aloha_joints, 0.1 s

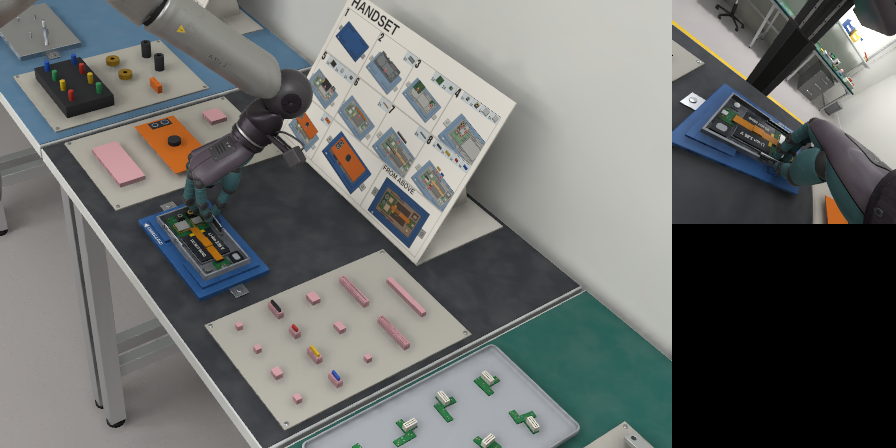R joints -28 95 -51 62 65 94 159, 486 45 37, -5 12 -99, -99 15 7, 0, tips 15 39 125, 25 53 126, 6 55 125, -10 41 63, -22 40 56. Torso joints 862. Base. Camera -64 -952 979, 48 59 -64, 81 -58 7
[-0.488, 1.660, -0.891, 1.088, 1.132, 1.633, 2.767, 0.00, 0.015, 0.039, 0.125, 0.025, 0.053, 0.126, 0.006, 0.055, 0.125, -0.010, 0.041, 0.063, -0.022, 0.040, 0.056, 0.862, 0.000, 0.000, 0.000]

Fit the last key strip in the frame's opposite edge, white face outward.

[-0.487, 1.668, -0.893, 1.080, 1.129, 1.628, 2.778, 0.00, 0.016, 0.044, 0.124, 0.024, 0.050, 0.125, 0.006, 0.053, 0.125, -0.010, 0.041, 0.062, -0.021, 0.040, 0.056, 0.862, 0.000, 0.000, 0.000]
